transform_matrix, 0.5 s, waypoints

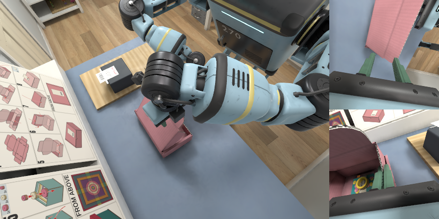R 530 -83 99, 88 -20 -43, -24 -97 -4, 2. L 585 75 234, -10 -5 -99, -99 9 9, 44. Camera 724 239 687, -28 -38 -88, -73 68 -6
right matrix: 0.404 -0.240 0.883 0.530 -0.140 -0.970 -0.199 -0.083 0.904 -0.043 -0.425 0.099; gripper: 0.002
left matrix: -0.088 -0.991 -0.097 0.585 -0.994 0.093 -0.051 0.075 0.060 0.092 -0.994 0.234; gripper: 0.044

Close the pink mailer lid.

right matrix: 0.405 -0.244 0.881 0.531 -0.140 -0.969 -0.203 -0.083 0.904 -0.041 -0.426 0.099; gripper: 0.000
left matrix: -0.215 -0.966 -0.143 0.581 -0.977 0.213 0.032 0.039 -0.001 0.147 -0.989 0.225
